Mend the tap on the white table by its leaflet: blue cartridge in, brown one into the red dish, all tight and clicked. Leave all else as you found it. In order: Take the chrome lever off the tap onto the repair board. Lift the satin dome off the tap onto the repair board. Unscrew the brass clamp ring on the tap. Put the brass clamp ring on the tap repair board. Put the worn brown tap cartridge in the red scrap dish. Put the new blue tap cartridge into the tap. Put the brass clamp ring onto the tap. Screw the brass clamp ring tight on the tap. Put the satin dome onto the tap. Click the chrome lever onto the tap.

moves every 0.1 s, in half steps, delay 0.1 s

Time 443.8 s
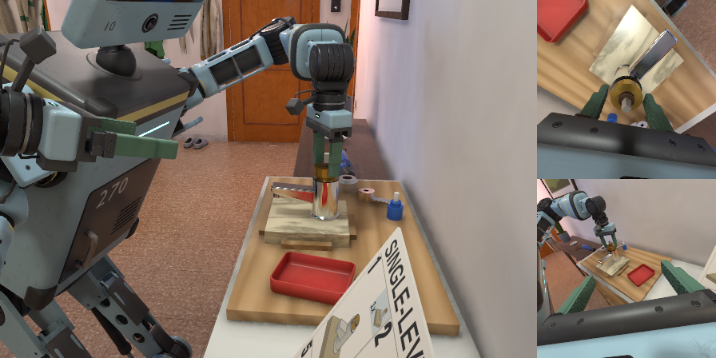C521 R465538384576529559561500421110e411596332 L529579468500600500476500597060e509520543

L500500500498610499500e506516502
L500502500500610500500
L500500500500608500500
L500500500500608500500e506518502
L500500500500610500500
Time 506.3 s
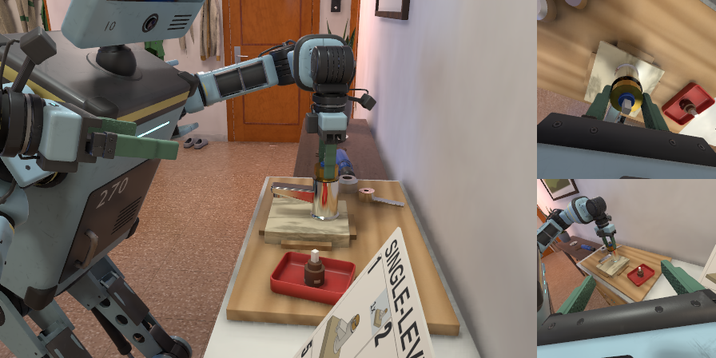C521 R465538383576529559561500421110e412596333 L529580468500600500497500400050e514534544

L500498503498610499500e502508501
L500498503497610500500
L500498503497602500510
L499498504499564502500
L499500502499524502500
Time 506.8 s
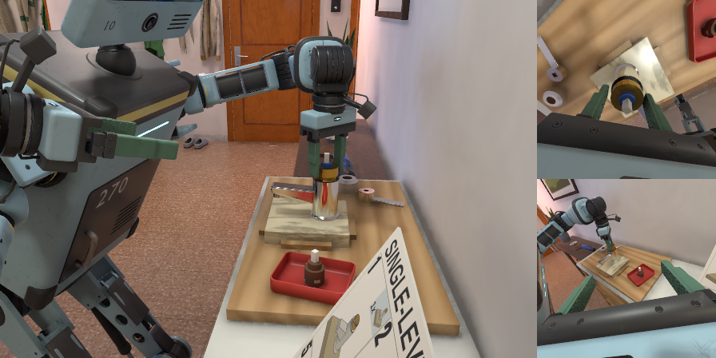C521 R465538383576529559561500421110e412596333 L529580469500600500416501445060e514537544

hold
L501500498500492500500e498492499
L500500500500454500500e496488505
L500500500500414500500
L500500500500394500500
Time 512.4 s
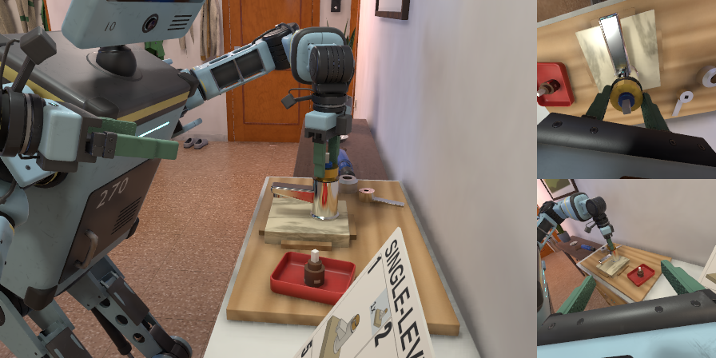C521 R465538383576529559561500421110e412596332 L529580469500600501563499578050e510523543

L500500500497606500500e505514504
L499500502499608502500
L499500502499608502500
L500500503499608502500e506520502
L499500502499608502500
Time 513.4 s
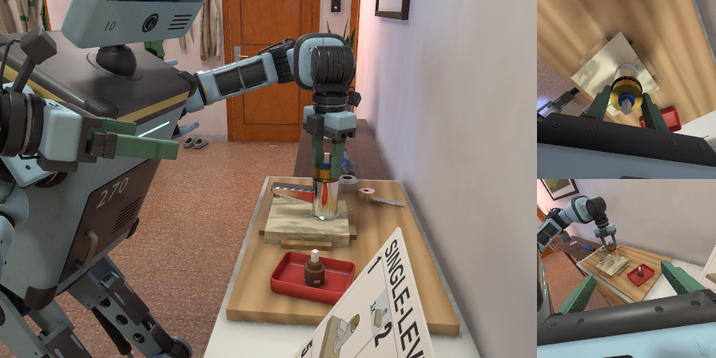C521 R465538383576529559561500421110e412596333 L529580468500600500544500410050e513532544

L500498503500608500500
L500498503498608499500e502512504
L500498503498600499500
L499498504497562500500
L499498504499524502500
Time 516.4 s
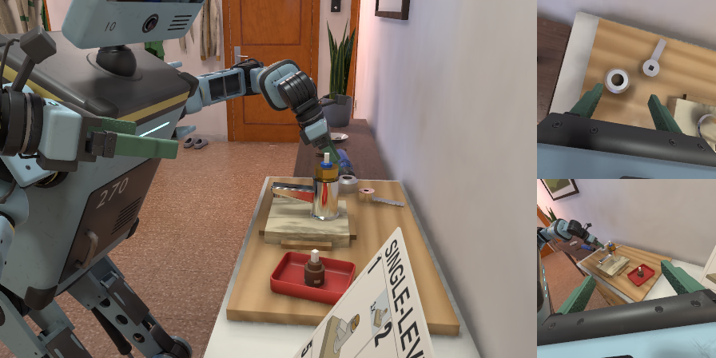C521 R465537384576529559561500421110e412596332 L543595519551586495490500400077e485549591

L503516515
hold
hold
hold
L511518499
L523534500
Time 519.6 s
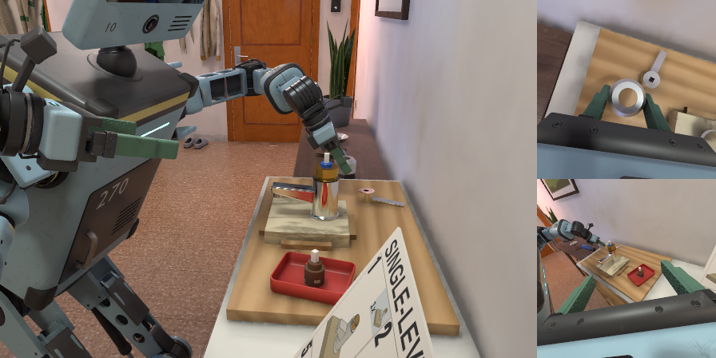C521 R465537384576529559561500421110e412596332 L548593516554584496492500400054e487548589

L458426440499502502500
L458426440500502503500
L456432439502502501500
L456440436500502500500
L451454430e535452441
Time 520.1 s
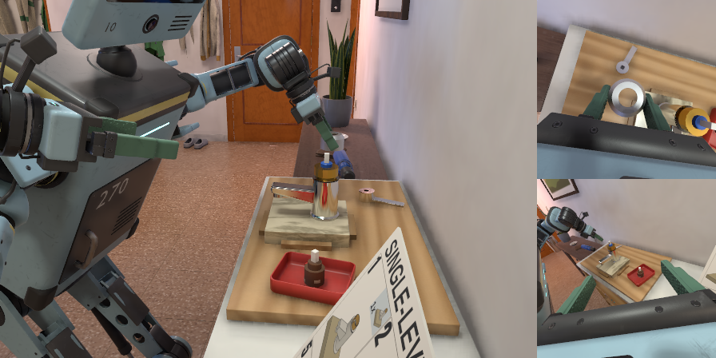C521 R465538384576529559561500421110e412596332 L536574500554584495490501400054e496539579

L447466424500504500500
L447478424
L451486430499502502500
L463490446499502502500
L477494467
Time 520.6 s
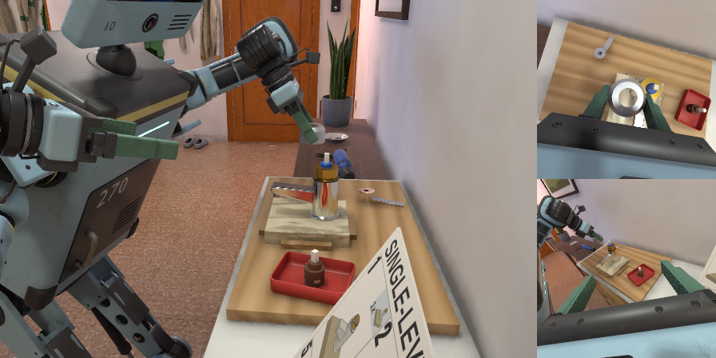C521 R465538383576529559561500421110e412596333 L523565481554584494488500401054e506528560

L488498486
hold
L500500500
hold
L502500497
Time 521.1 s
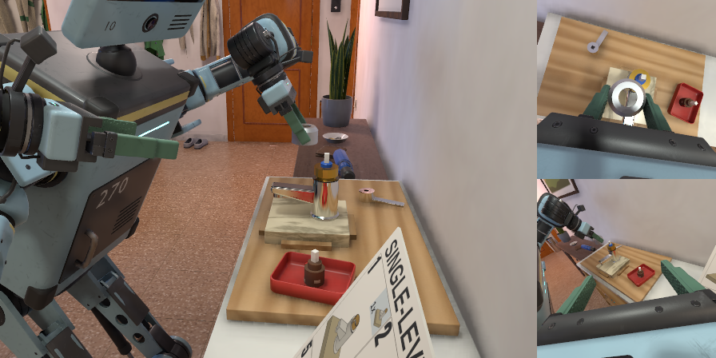C521 R465538384576529559561500421110e412596333 L519564477553584494488500401054e507526555

L515502487500500497500
L531504476499500492500
L543504467499500489500
L545506464499500489500e510500470
L532518472499500489500
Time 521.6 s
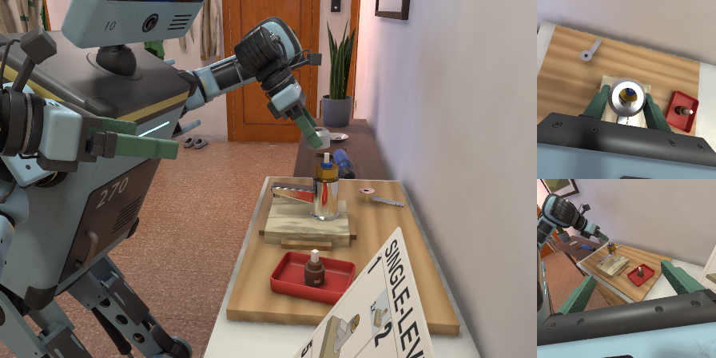C521 R465538384576529559561500421110e412596333 L526565471558581493488500401054e509527551

L517530485499500489500
L505536496497500490500
L500532500499500492500
L499524502
L498518499
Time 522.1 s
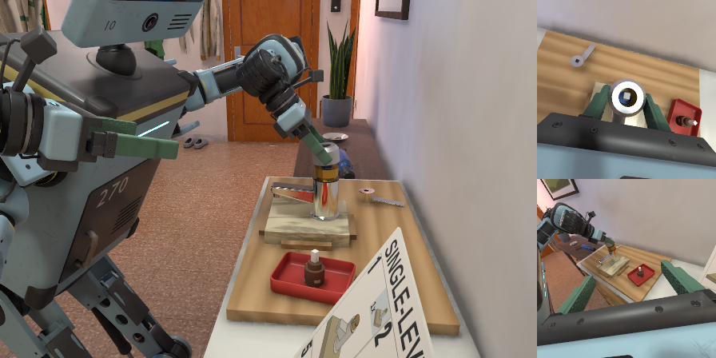C521 R465538384576529559561500421110e412596333 L530573468565576492488500401054e511530548

L501512498
L503508500
L504504501
L507504500
L506504499501500506500
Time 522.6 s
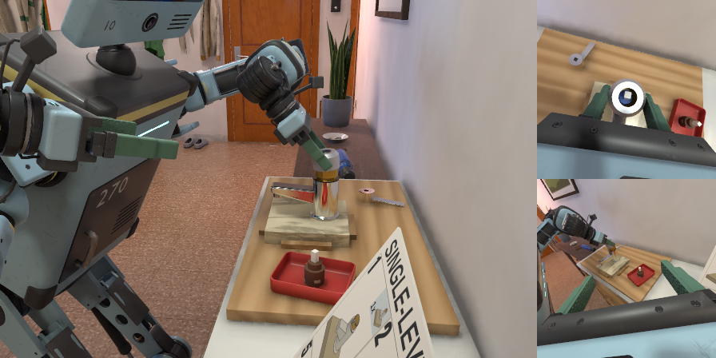C521 R465538384576529559561500421110e412596333 L530575468564576492488500401054e512532548

L506508499500500513500
L503510500501500518500
L502510501501500518500
L500506500
L500502500500502503500
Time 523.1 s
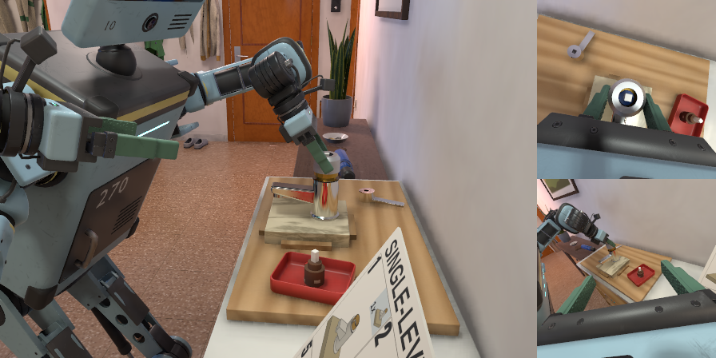C521 R465538383576529559561500421110e412596333 L530577468554584493488500401054e512533548

hold
hold
L500508500
L500516500
L500524500
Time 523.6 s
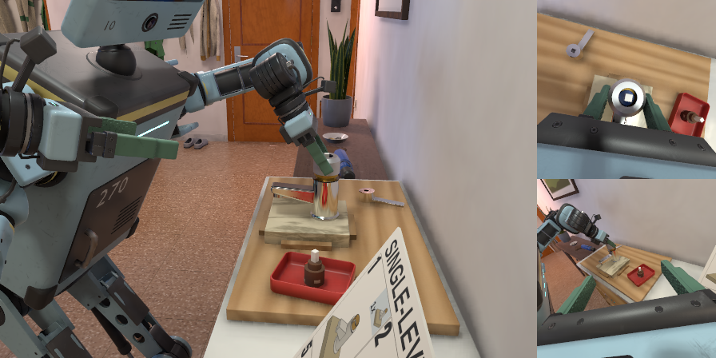C521 R465538383576529559561500421110e412596333 L530578468553584493487500401054e512533548

L500526500
L500524500
L500530500e501506498
hold
hold
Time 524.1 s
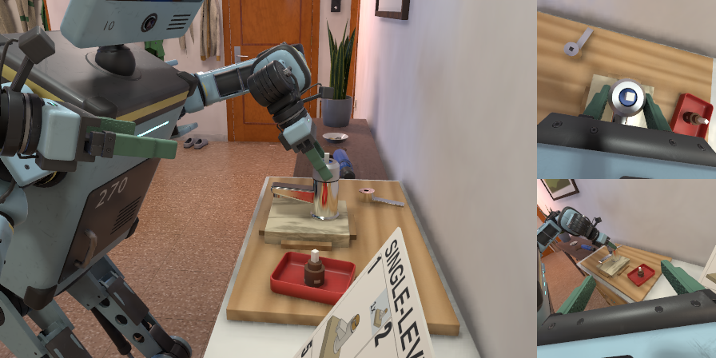C521 R465538384576529559561500421110e412596333 L530581468555583493487500401054e513535548

hold
hold
L500510500
L500496500
L500492500
hold
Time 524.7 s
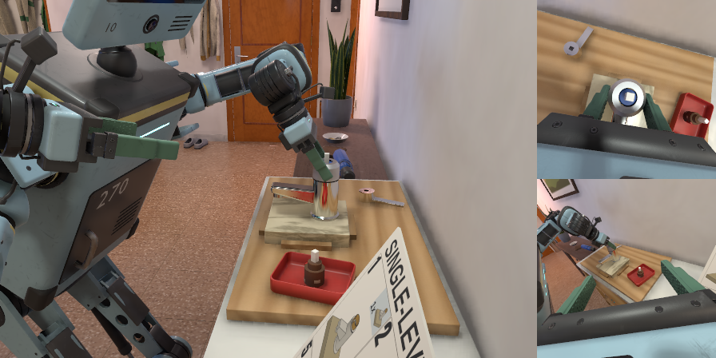C521 R465538383576529559561500421110e412596332 L530581468554584493487500401054e512534548

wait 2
L501498498
L501504498500498500508
L502506501
L502506501500500500519
hold
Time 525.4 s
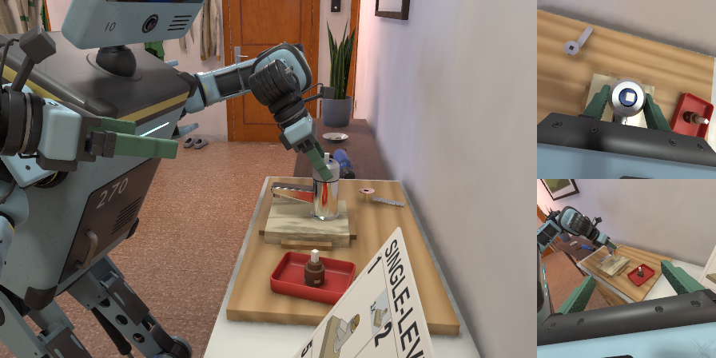C521 R465537384576529559561500421110e412596332 L530581468554584493488500401061e512534548

hold
hold
L498498499
L493490500
L486476502
L476456505500498503500
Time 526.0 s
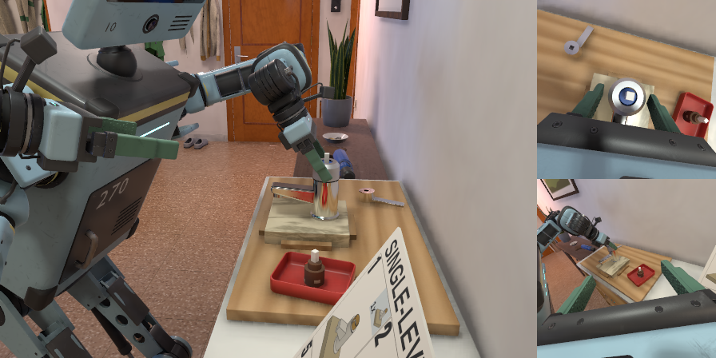C521 R465538383576529559561500421110e412596332 L529580468554584493488500401073e512534548

L471440511499494504483
L481442528499480514500
L502454550497464528500
L525470572491444541500e484496541
L541486584490432550500e485508546
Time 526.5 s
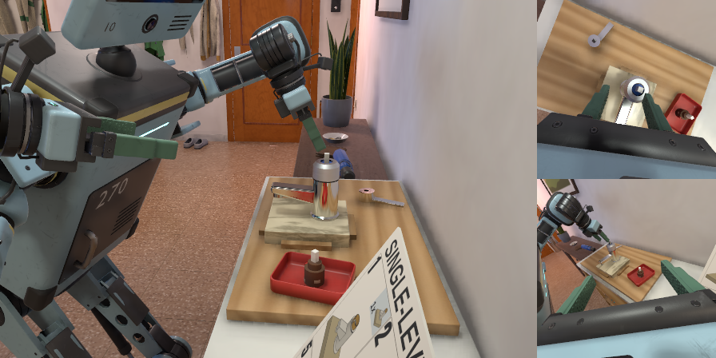C521 R465538383576529559561500421110e412596332 L526566476541591501508497400056e510528551

L551506582485432549500e486522547
L555530570478438541500
L557552557474444531500
L560570546472448524500
L563578543471452521500
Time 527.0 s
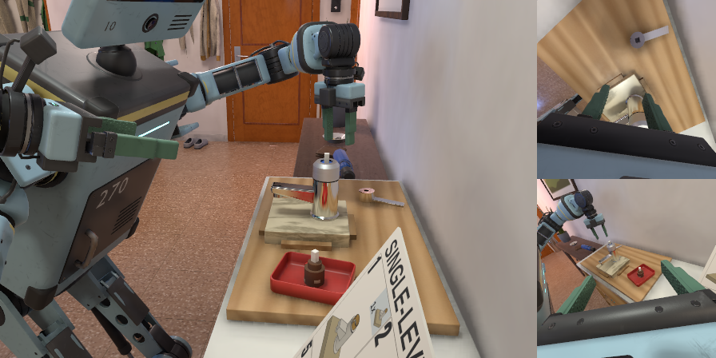C521 R465538384576529559561500421110e412596332 L541573495503600494564494423056e506536564

L564578541470454520500
L562574540471454518500
L558568537472456517500e486536525
L545550527479468511500
L529532517487480507500
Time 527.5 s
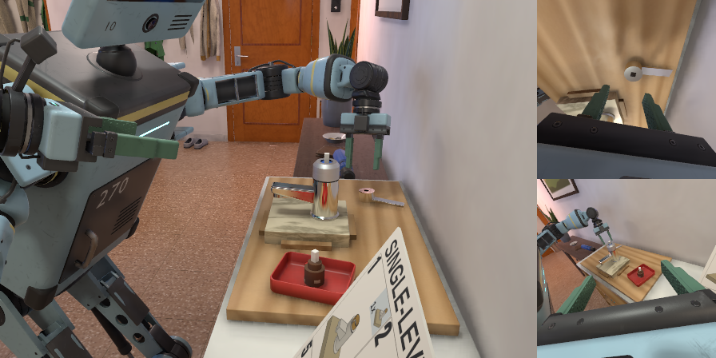C521 R465538384576529559561500421110e412596332 L557593505493594467591492458056e502549573

L514516508493490502500
hold
hold
hold
L499518494
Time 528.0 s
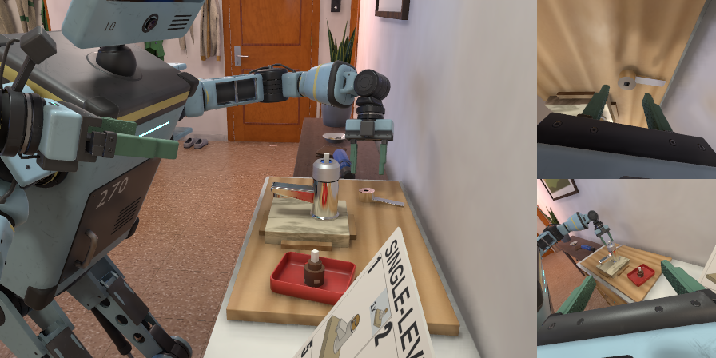C521 R465538384576529559561500421110e412596332 L560596507494592462593492465056e502552574

L497538488500498500500
L498550483
L499548482
L498538486
L497524490
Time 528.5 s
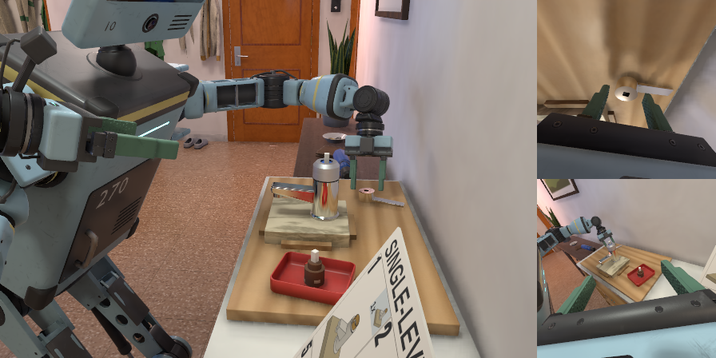C521 R465538383576529559561500421110e412596332 L559606503494592462593492465056e502555573

L498512496
L498504499
hold
L500500500502500501460
L500500500502500501460
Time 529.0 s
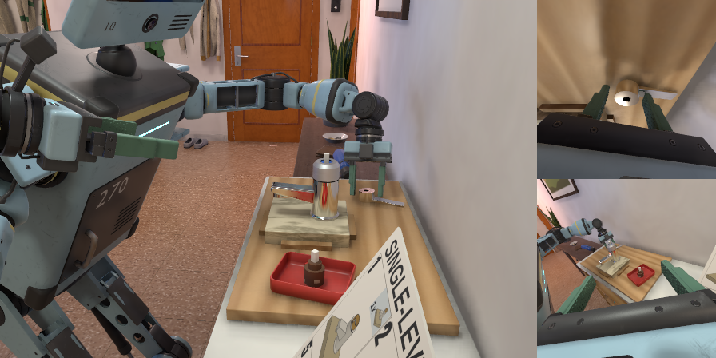C521 R465538384576529559561500421110e412596332 L559608502494592462593492465056e503557573

L500500500500500500460
L500500500500500500461
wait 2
R508500506502500504460 L500490500
R519500515506498512460 L500480500
R534502528510496520460 L500462497498502496500e502480501
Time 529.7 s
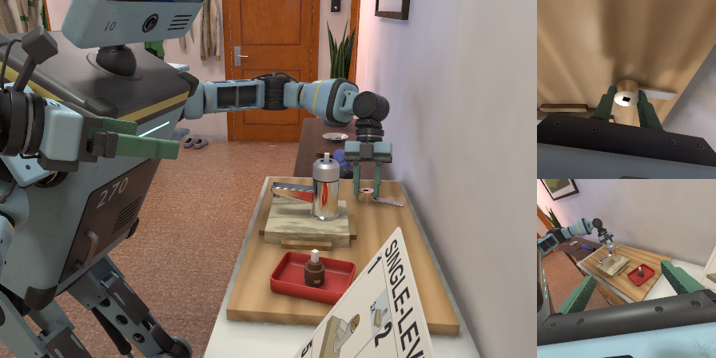C521 R466538384575529559561501421106e412595332 L559608503493593463593493465036e503556572

R547504541514496528469 L499448494499506492500
R556504548517496533500 L497436488501512483500
R561502552519494535500e544444488 L495430481502520471500
R564502554519494537500e572456502 L492430471500530457500
R566500555519494537500e588468517 L488432463499536449500
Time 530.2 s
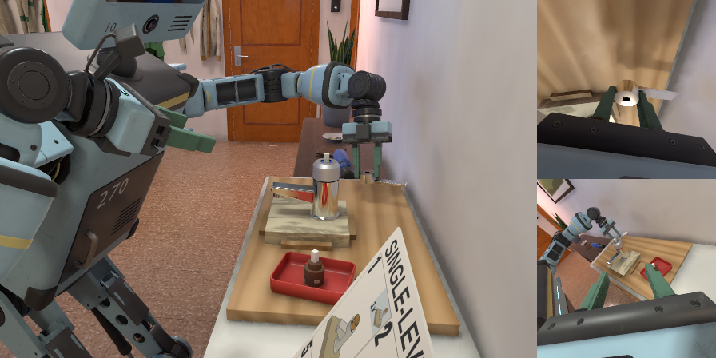C521 R479539395564540566561528425061e417582327 L558594500502593463588481457036e502551574

R564500554519494537500e592480528 L486434459501538446500
R564500554519494537500 L486430459501540443500
R564502554519496537500 L484430458501540443500
R563500556519496537500 L486428456501540443500
R563498556519494537500 L484432455501540443500
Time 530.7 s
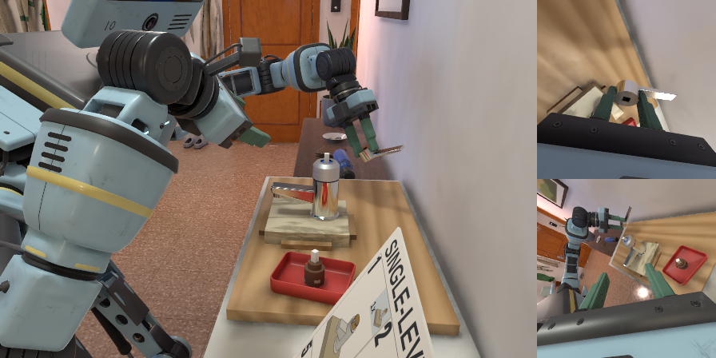C521 R497540409544546577548560436061e440576334 L554575489534584457548445431036e498546578

R564498554519494537500 L481436453501540443500
R564498554518494539500 L479442449500540444500
R564498554519496537500 L476448446500540444500e496496505
R564498554519496537500 L473454444501540443500e498498503
R565496553519494537500 L471456443501540443500e500502500
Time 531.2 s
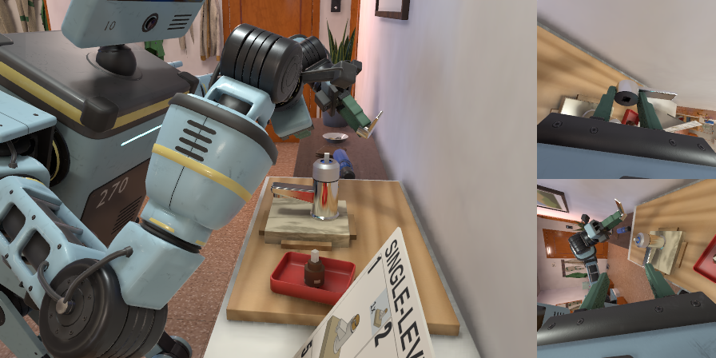C521 R514540424524543587525584451061e459573348 L549559476554560441487437424036e497545580

R565494553519494537500 L469454441501540443500
R563496553519496537500 L469456441500540444500
R561498549518496536500 L470460447500538447500
R554496544515496529500 L472466454500532454500
R540496533511498521500 L480474467500524467500
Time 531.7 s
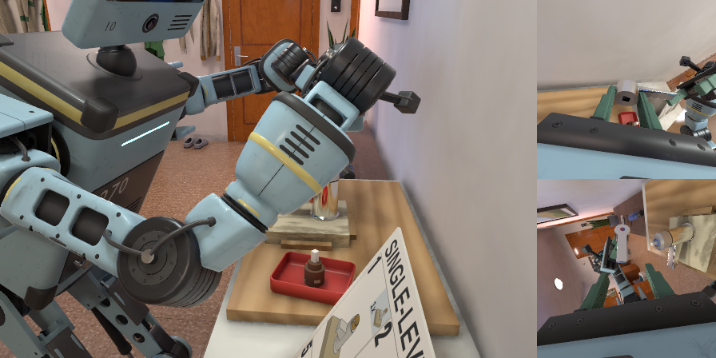C521 R532539438505532595495595468061e473569365 L540547460552532421432460439036e498546578

R525498519507500513500 L486484479500516480500
R511498509504500508500 L494492491500506490500
hold
hold
hold
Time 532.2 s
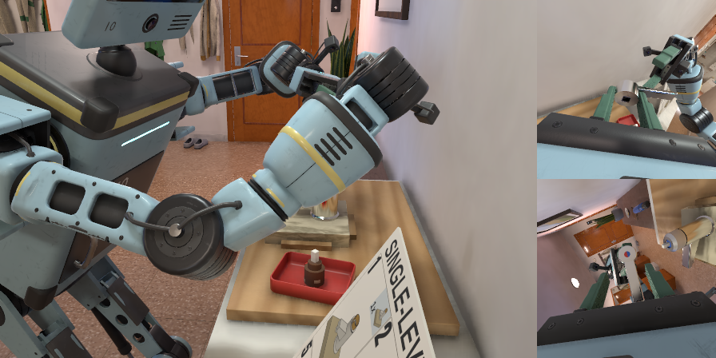C521 R538539443500526596483595474061e476566373 L537543455547523415419473448036e499546577

R510508507501502498500
R517514518504502498500
R516518535 L500500500
R512518544501500498500
R508516546501500498500
R502512540
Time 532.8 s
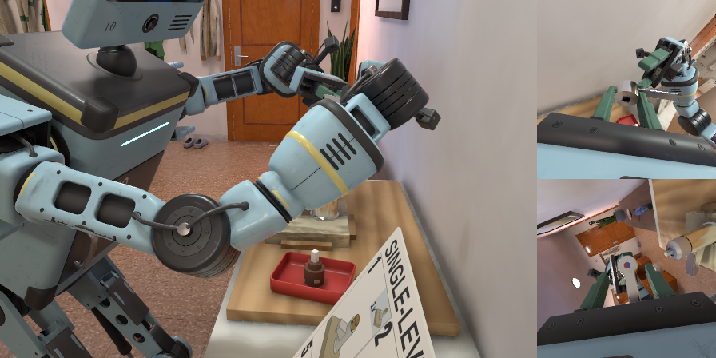C521 R541543450501525597484596476061e478568377 L537544455547523415419473448036e499546577

R501506531
R500504520
R500502510
hold
hold
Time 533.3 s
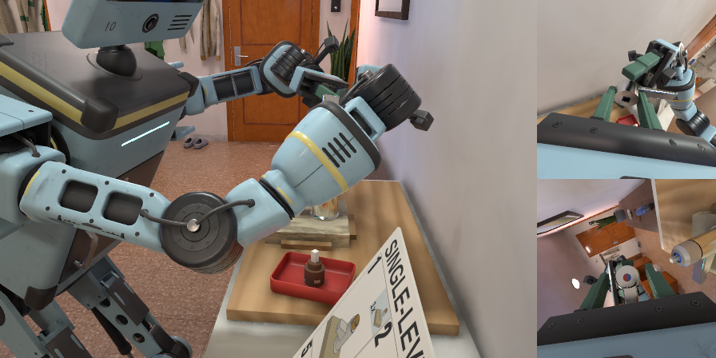C521 R542545457501524597485596476061e479569380 L537544455547523415419473448036e499546577

R500500500500500500460
R500500500500500500460
R500500500500500500460
R500500500500500500460
hold
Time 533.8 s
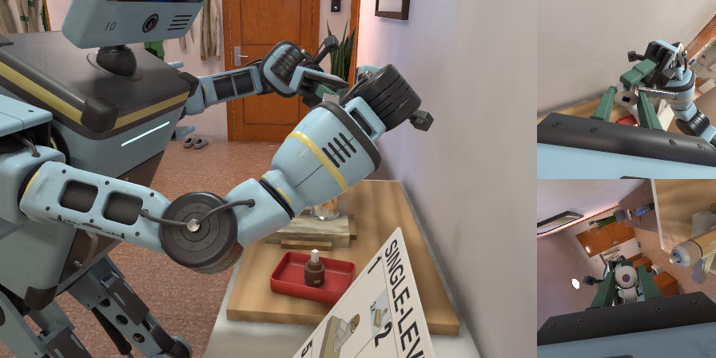C521 R542545457501525597485596476037e479569380 L537543455547523415419473448036e499546577

hold
hold
hold
L498502499500502500520
hold
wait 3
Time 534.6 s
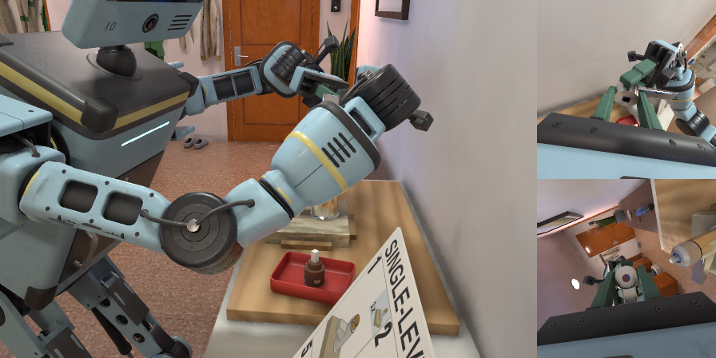C521 R542545457502525597485596476037e479569380 L537544455547523415419473448042e499546577

L500498500500500500500
hold
hold
L498498506
L492496514
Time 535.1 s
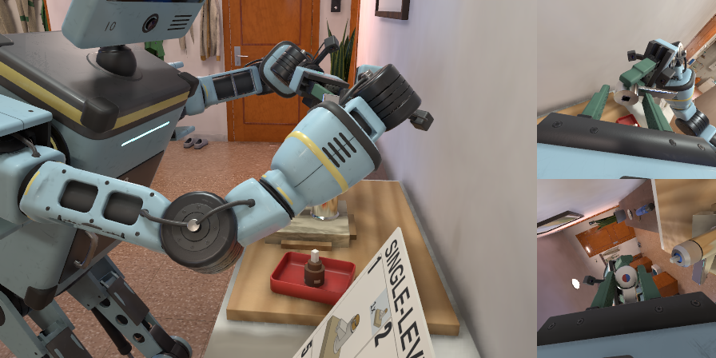C521 R542545457501525597485596476037e479569381 L537543455547523415419473448056e499546577

L484492531
L476488547
R496502502497502498500 L470484563500500500524
R495506504488504496500 L466484574
R491512506476508492500e500488490 L466484584
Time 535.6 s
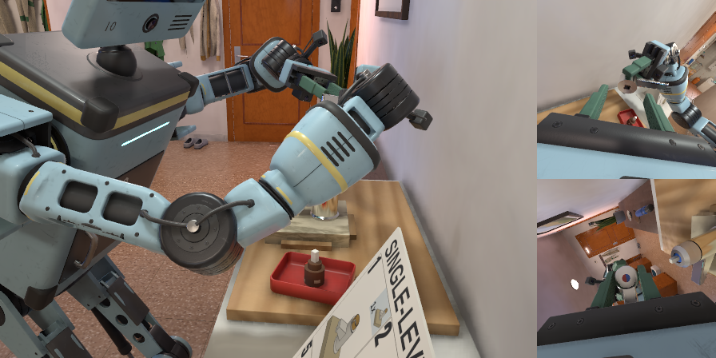C521 R541545457503526596486596474037e478569380 L531541467547523415419473448068e491546586

R484516511463510486500 L467486593
R479522511452514481500 L467484596
R477524510446516479500 L466486597
R478526509444516477500 L465486594
R478526509441516478500 L468486591
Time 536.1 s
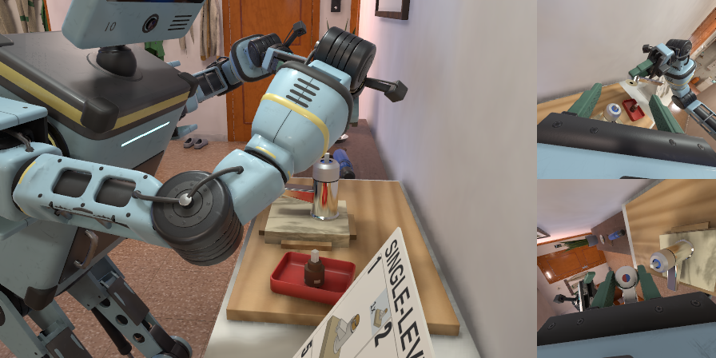C521 R537550459520560577494579439037e478561375 L522537492547523415419473448080e465550602

R478526506441516478500 L473488578
R475526506441516478500 L481492558
R472530507444516477500 L490494533
R471536508444516477500 L497498513
R471540508445516480500
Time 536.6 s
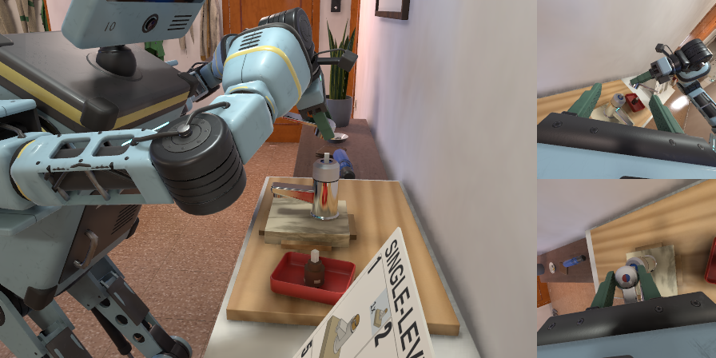C521 R530558462544584533495538408037e479544378 L517534508547523415419473448080e445555607

R471538508447516480500 Le514514498
R475528506458512483500 Le511514496
R482518504469508488500
R490510503482504494500
R496502502494502498500
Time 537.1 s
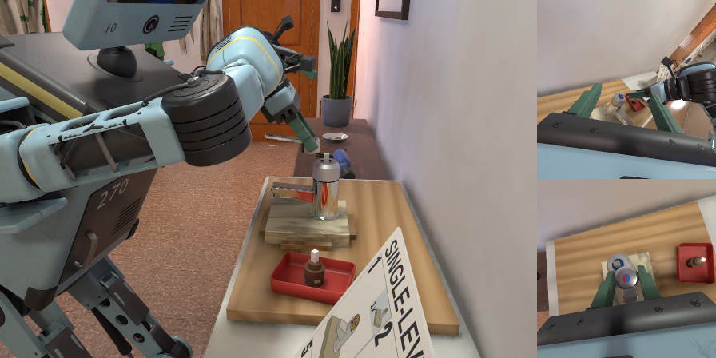C521 R524565464558582494487501401037e480534392 L517534508547523415419473448080e447557607

hold
R500500500
hold
R509500504
R527500511500502500500
R541500516
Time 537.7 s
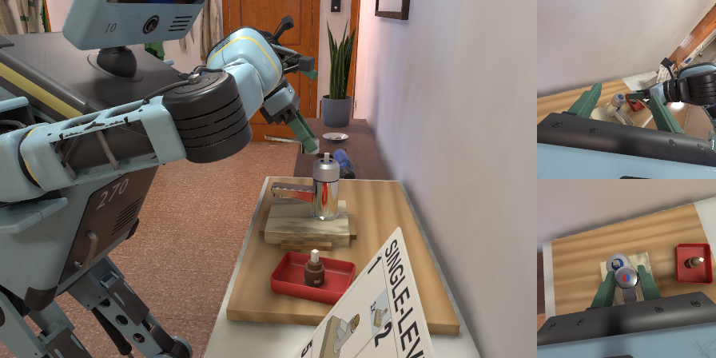C521 R524566464558581493487500401037e480533394 L517534508547523415419473448080e447557607

R545502517500502500500
R535510514
R518518506
R504522501
R500520500
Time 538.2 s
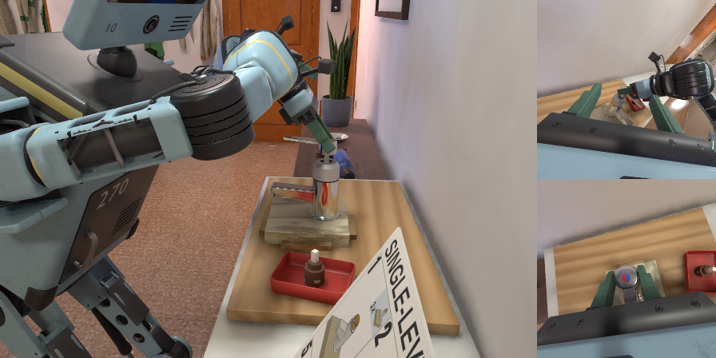C521 R533568467557581491485500401037e481535399 L517534508547523415419473448080e447557607

R501518498
R502508501
hold
hold
hold
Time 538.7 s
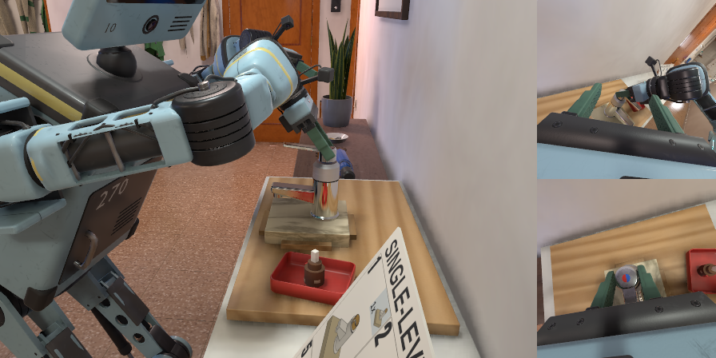C521 R533571467557581491485500401037e481536399 L517534508547523415419473448080e447557607

R503508500
R503516500
R503524500
R503530500
R504530501
hold
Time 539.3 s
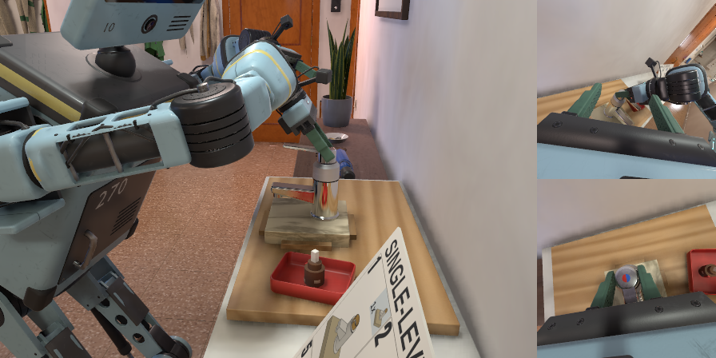C521 R533572467559580492485501401037e482537398 L517534508547523415419473448080e447557607

hold
hold
R502510501
R502496501
R502494501
hold
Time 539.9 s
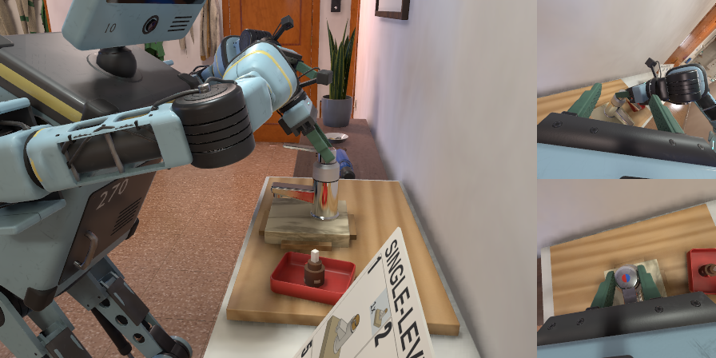C521 R533572467558581492485500401037e482537399 L517534508547523415419473448080e447557607

hold
hold
R504500501
R504504501500500500508
R504506501
R504506501500500500520
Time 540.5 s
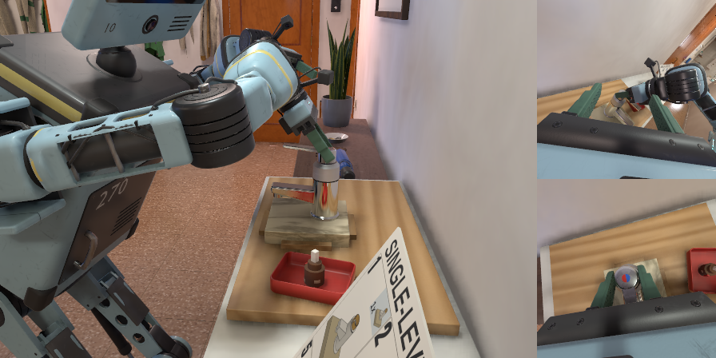C521 R533572467557582492485500401037e482537399 L517534508547523415419473448080e447557607

hold
hold
R497500500
R497498500
R494492501
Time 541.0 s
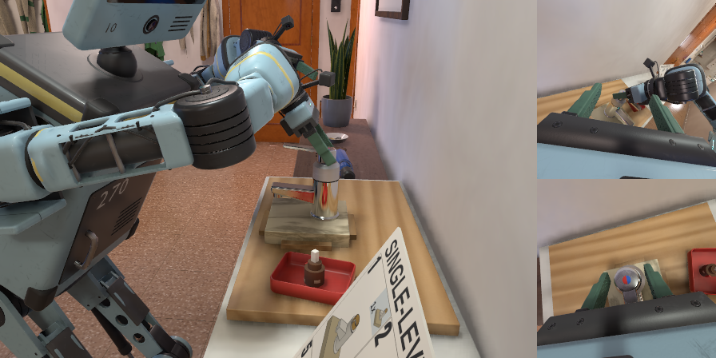C521 R534573467557582492485500401057e482538399 L517534508547523415419473448080e447557607

R486482502
R475466503
R465452503500500500523
R452442506e486446499
R444436507498500499500e476422502
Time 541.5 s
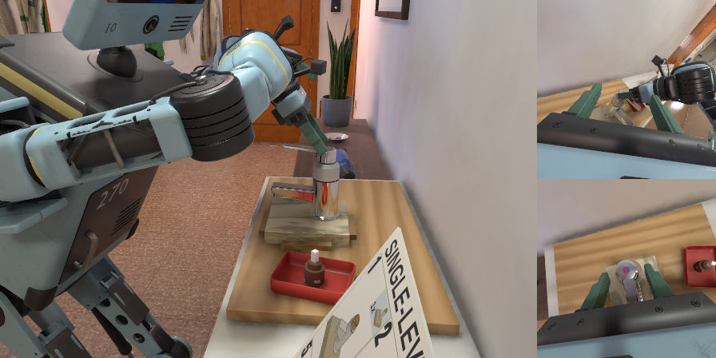C521 R528566468557582492485500401065e481534399 L517534508547523415419473448080e447557607

R437434507e472420501
R440440507e469426504
R454452505e470438503
R470470503e480462503
R486486502
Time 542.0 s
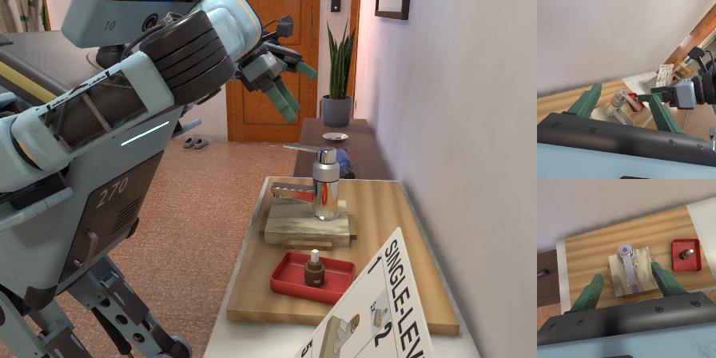C521 R513550470558581492485500401080e473514399 L517534508547523415419473448080e446557607

hold
hold
hold
hold
hold
